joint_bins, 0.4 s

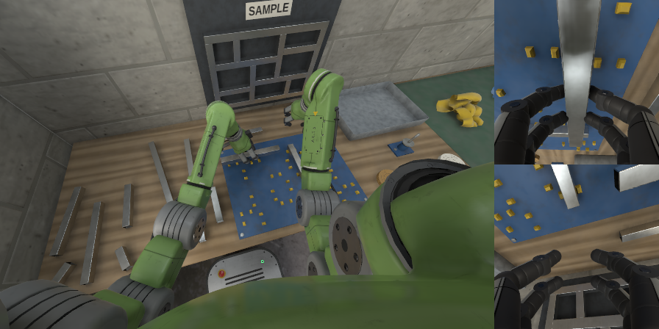R joints 17 -13 72 73 133 131 42, 575 -335 163, 43 -12 -89, 27 96 0, 34, tips 18 -25 146, 18 25 146, -18 25 146, -18 -26 146. L joints -30 4 64 43 60 -121 -104, 522 -136 72, -1 -38 -92, 100 0 -1, 19, tips 18 17 146, 18 -18 146, -18 -18 146, -18 18 146. Torso joints 680. Base. Camera 133 -15 684, 49 -13 -86, -25 -97 1

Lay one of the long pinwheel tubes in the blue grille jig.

124 129 128 127 125 128 131 68 128 128 128 128 128 128 128 128 128 128 128 128 131 127 128 128 130 128 125 9 128 128 128 128 128 128 128 128 128 128 128 128 128 93 82 128
